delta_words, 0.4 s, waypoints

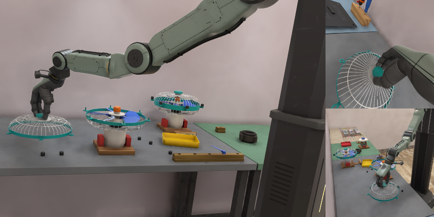R -446 350 1365, 1 100 0, -70 1 71, 36, tips 20 27 149, 31 82 150, 8 83 150, -14 51 68. Base. Camera 466, 2 20 98, 99 -12 0

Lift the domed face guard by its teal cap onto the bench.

R left 1 down 45 away 1 tipaway 0 close 15t503526493i498486496m500488496r500500500 B500500500
